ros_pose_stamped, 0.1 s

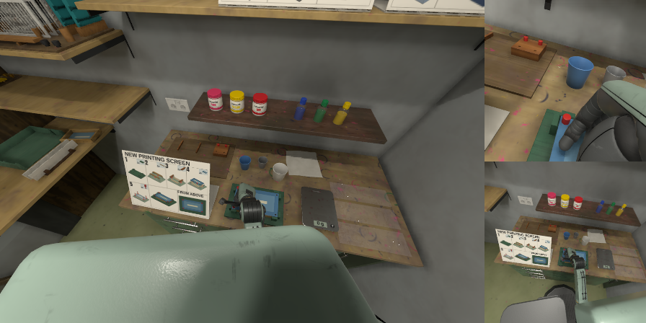R 30 423 77, -35 11 -93, 37 93 -3, 12, tips 17 34 149, 21 78 150, 8 52 89, -13 48 80. Base. Head 86 52. Camera 35 76 810, 5 62 -78, 100 -7 0
pose: {position: {x: 0.0296, y: 0.4225, z: 0.0774}, orientation: {x: -0.190, y: -0.964, z: -0.020, w: 0.185}}
gripper: {position: 0.0121}
thumb: {thumb_x: 0.0168, thumb_y: 0.0337, thumb_z: 0.1488}
index: {index_x: 0.0206, index_y: 0.0780, index_z: 0.1502}
middle: {middle_x: 0.0084, middle_y: 0.0518, middle_z: 0.0894}
ring: {ring_x: -0.0134, ring_y: 0.0484, ring_z: 0.0796}
base: {forward: 0.0000, left: 0.0000, turn_left: 0.000}
head: {pan: 1.499, tilt: 0.900}

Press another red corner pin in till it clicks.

pose: {position: {x: 0.0290, y: 0.4260, z: 0.0899}, orientation: {x: -0.192, y: -0.964, z: -0.023, w: 0.184}}
gripper: {position: 0.0147}
thumb: {thumb_x: 0.0126, thumb_y: 0.0315, thumb_z: 0.1493}
index: {index_x: 0.0208, index_y: 0.0779, index_z: 0.1502}
middle: {middle_x: 0.0084, middle_y: 0.0519, middle_z: 0.0896}
ring: {ring_x: -0.0134, ring_y: 0.0481, ring_z: 0.0790}
head: {pan: 1.497, tilt: 0.900}
